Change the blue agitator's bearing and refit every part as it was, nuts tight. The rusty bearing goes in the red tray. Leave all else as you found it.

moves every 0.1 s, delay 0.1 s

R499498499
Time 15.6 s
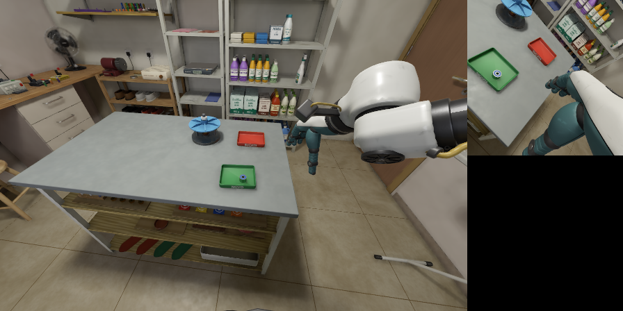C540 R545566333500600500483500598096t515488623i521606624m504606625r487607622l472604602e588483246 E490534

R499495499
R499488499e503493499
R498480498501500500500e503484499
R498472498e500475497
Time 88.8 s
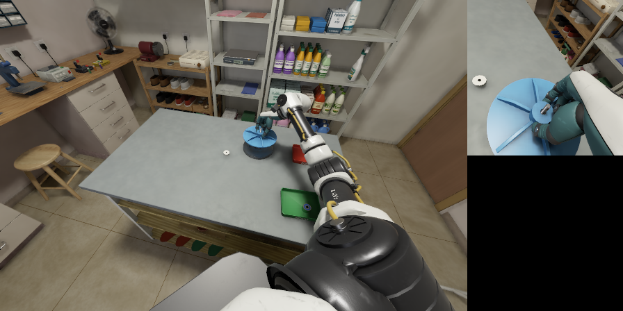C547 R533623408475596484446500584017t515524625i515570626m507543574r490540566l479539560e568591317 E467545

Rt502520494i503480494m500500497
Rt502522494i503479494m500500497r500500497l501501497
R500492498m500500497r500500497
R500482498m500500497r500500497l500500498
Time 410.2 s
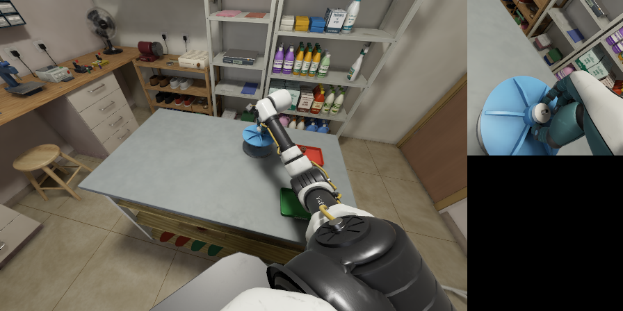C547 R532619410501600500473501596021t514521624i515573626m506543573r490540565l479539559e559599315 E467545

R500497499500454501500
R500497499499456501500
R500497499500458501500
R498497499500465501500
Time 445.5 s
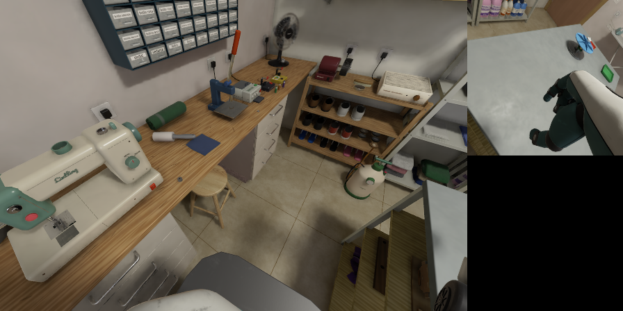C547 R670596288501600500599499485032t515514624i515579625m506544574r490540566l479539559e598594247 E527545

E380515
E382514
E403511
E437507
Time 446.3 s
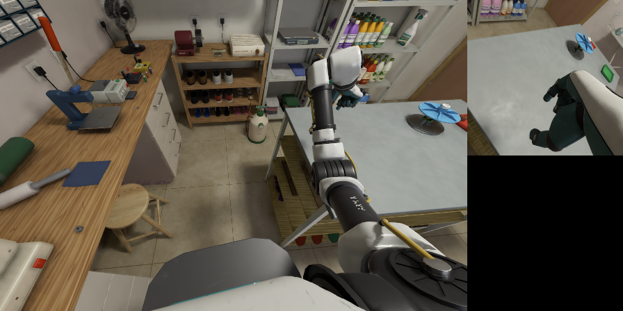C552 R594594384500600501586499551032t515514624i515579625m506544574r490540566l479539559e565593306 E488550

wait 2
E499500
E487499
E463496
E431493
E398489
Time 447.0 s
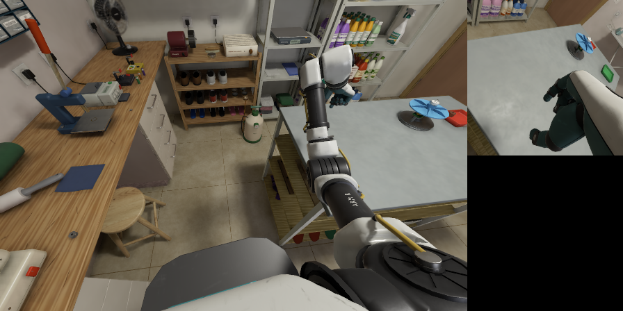C552 R586594388500600501583499555032t515514624i515579625m506544574r490540566l479539559e560593309 E485550

E371486
E353484
E346483
E351484
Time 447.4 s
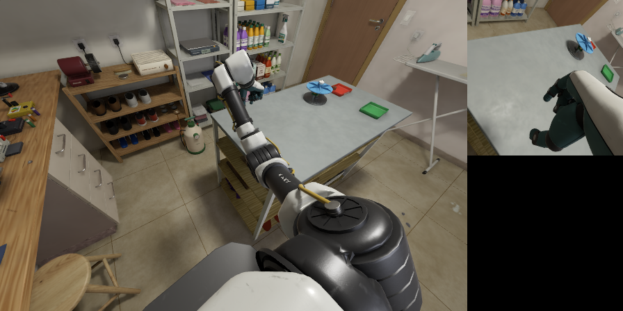C548 R500595410500600501547499588032t515514624i515579625m506544574r490540566l479539559e515594328 E457547

E366486
E391488
E423492
hold
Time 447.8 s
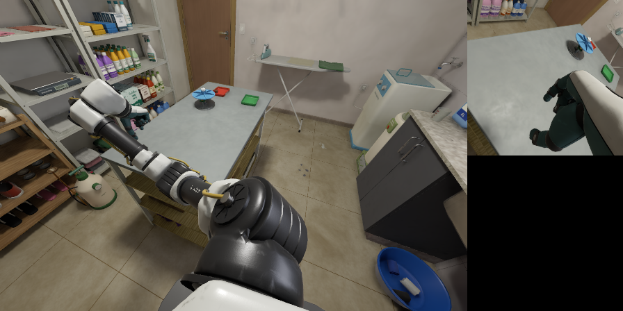C544 R398597378500600501490499599032t515514624i515579625m506544574r490540566l479539559e456596319 E423543

hold
hold
hold
hold
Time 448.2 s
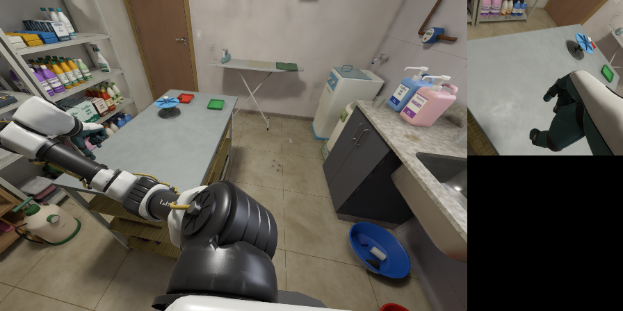C543 R377598361500600501475499597032t515514624i515579625m506544574r490540566l479539559e443596311 E414542

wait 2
E504500
E521502
E548504
E581508
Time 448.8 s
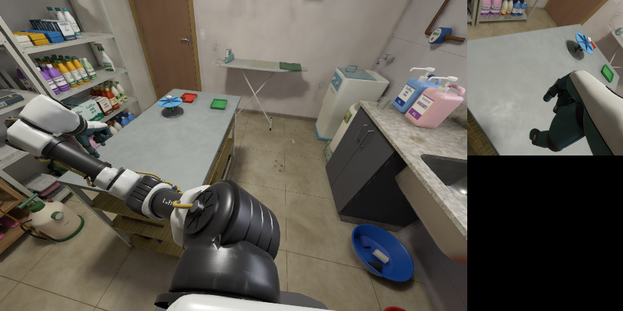C543 R382597366500600501479499598032t515514624i515579625m506544574r490540566l479539559e446596313 E416542

E611511
E636513
E652515
E658516
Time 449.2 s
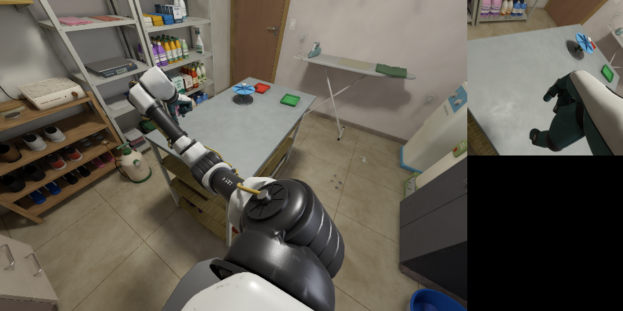C546 R458596405500600501526499597032t515514624i515579625m506544574r490540566l479539559e491595328 E444545

E655516
E642514
E619512
E589509
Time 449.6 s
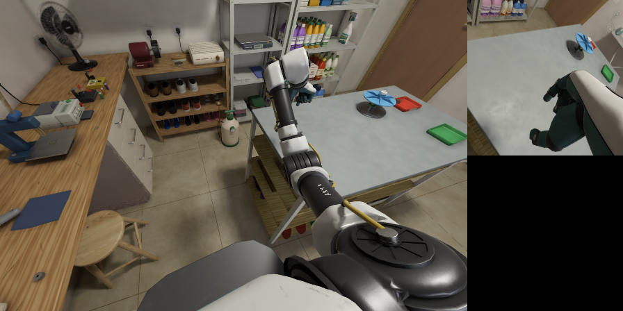C551 R573595394500600501579499562032t515514624i515579625m506544574r490540566l479539559e554593314 E481549

E554505
hold
hold
hold
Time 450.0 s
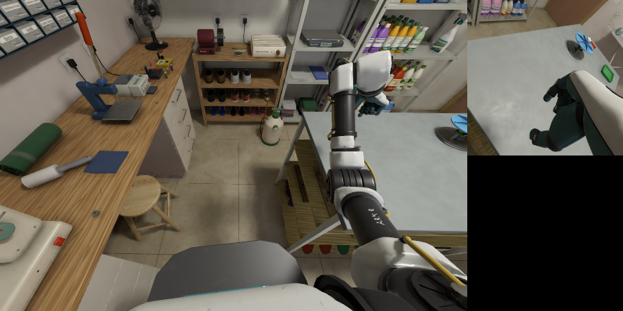C552 R611594372500600501591499541032t515514624i515579625m506544574r490540566l479539559e573593298 E495550

hold
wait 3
B502500499
B505500498
B509501497
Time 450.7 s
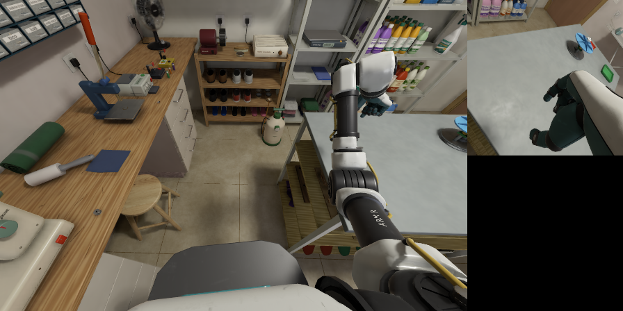C552 R612594372500600501592499540032t515514624i515579625m506544574r490540566l479539559e573593298 E495550

B513501496
B516502494
B520502493
B524502492
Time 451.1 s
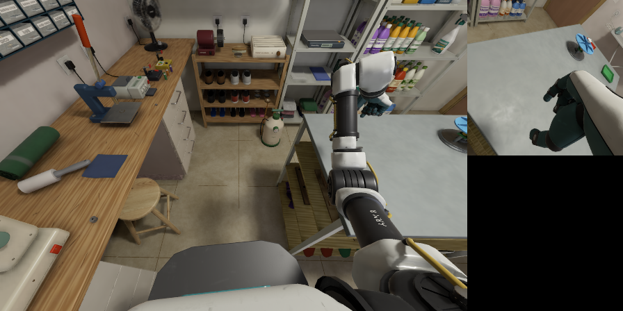C552 R612594372500600501592499540032t515514624i515579625m506544574r490540566l479539559e573593298 E495550

B527502491
B530502489
B533502488
B536503487
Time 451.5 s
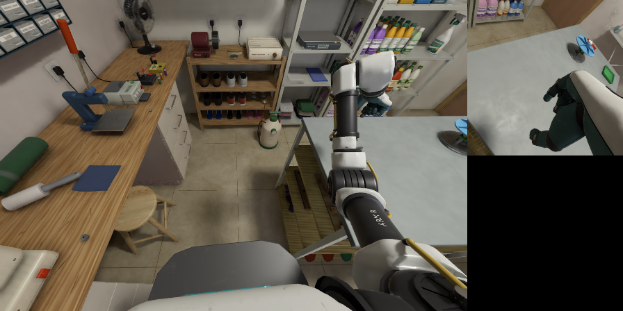C552 R612594372500600501592499540032t515514624i515579625m506544574r490540566l479539559e573593297 E495550

B539503487
B542503485
B544503484
B545503484
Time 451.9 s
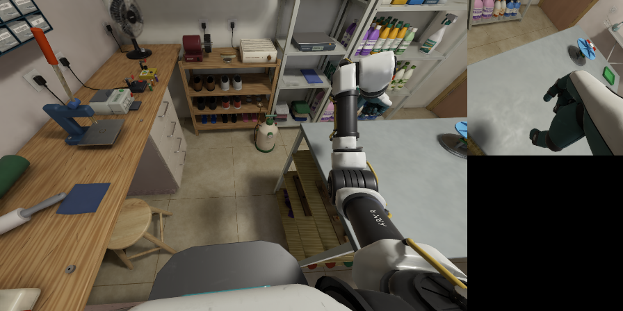C552 R612594372500600501592499540032t515514624i515579625m506544574r490540566l479539559e573593297 E495550

B547503484
B549504483
B550504482
B550504482
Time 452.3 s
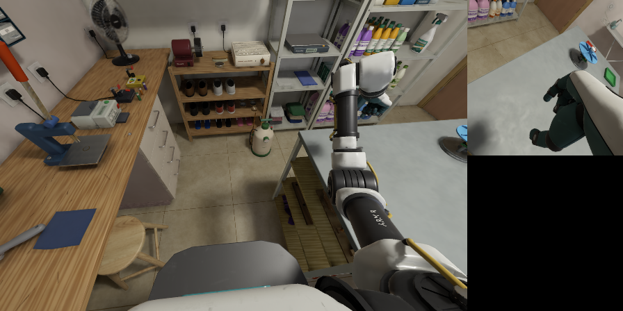C552 R612594372500600501592499540032t515514624i515579625m506544574r490540566l479539559e573593296 E495550

B551503482
B552503481
B552503482
B552504482
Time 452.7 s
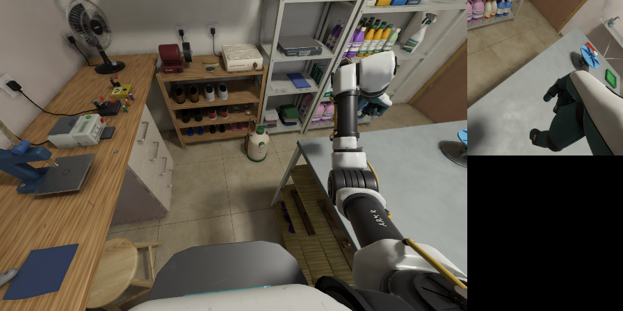C552 R612594371500600501592499540032t515514624i515579625m506544574r490540566l479539559e573593296 E495550

B551504482
B549504482
B548503483
B546503484
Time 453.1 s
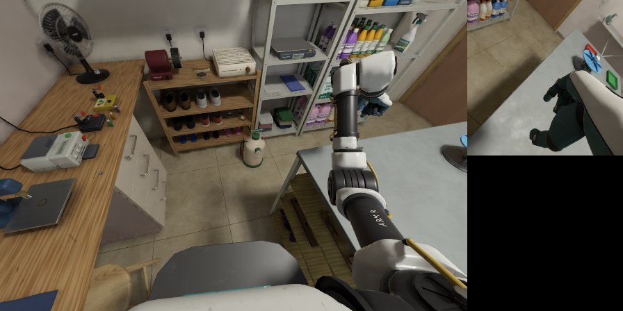C552 R612594371501600500592499540032t515514624i515579625m506544574r490540566l479539559e573593296 E495550

B546503484
B543503485
B541503486
B538503486
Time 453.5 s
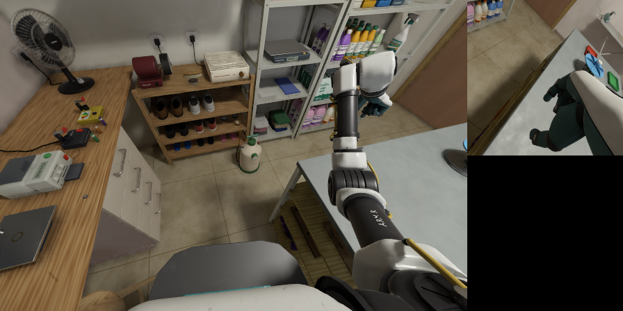C552 R612594371500600500592499540032t515514624i515579625m506544574r490540566l479539559e573593296 E495550

B536503487
B532503488
B530502490
B526502491
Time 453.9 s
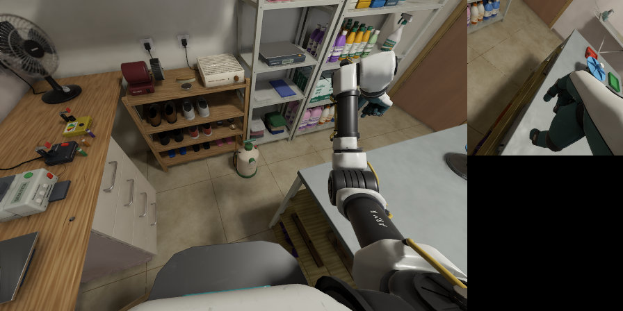C552 R612594371500600500592499540032t515514624i515579625m506544574r490540566l479539559e573593296 E495550

B523502492
B519502493
B516501494
B512501496
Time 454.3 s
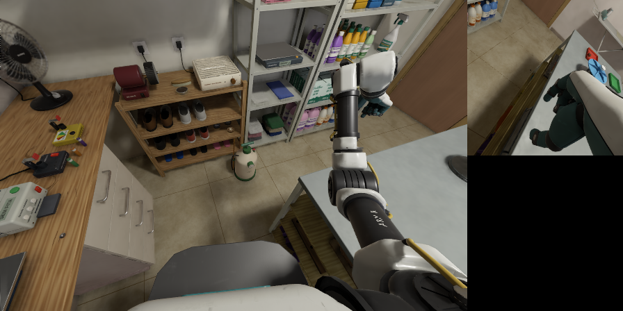C552 R612594371500600501592499540032t515514624i515579625m506544574r490540566l479539559e573593297 E495550

B508500497
B505500498
B503501498
B504504496
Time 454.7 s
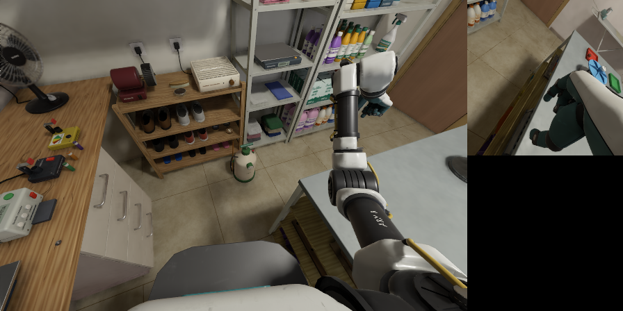C552 R612594371500600501592499540032t515514624i515579625m506544574r490540566l479539559e573593297 E495550

B508507491
B513511486
B519515481
B524519476
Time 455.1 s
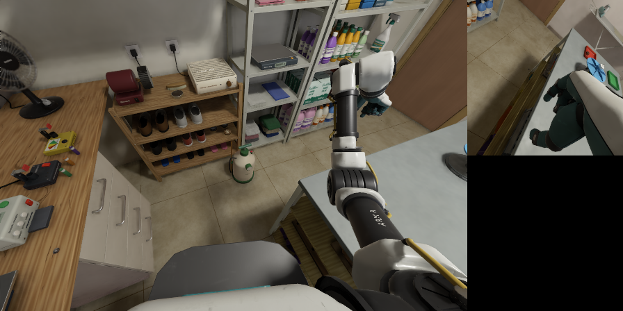C552 R611594372500600501592499540032t515514624i515579625m506544574r490540566l479539559e573593299 E495550

B528522471
B531525467
B535527463
B539530460
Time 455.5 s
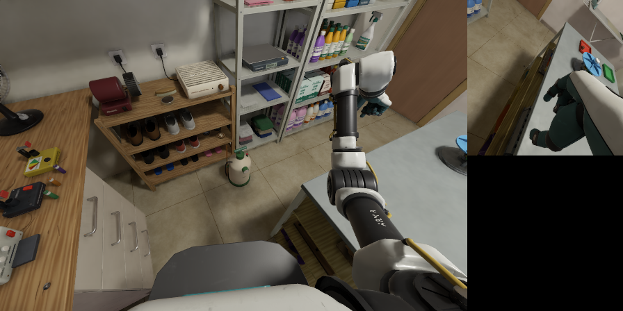C552 R612594372500600501592499540032t515514624i515579625m506544574r490540566l479539559e573593298 E495550

B542532457
B544534454
B547535452
B549537450
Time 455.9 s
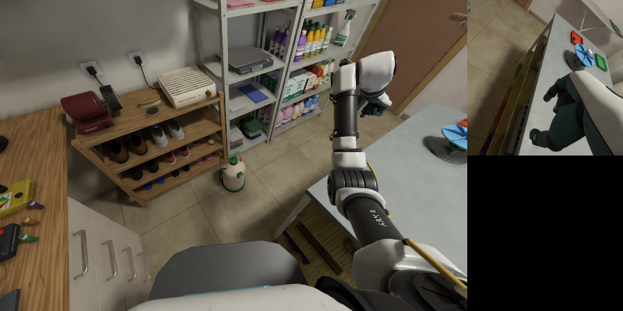C552 R612594372500600501592499540032t515514624i515579625m506544574r490540566l479539559e574593297 E495550

B551539448
B551539447
B552539447
B553539446
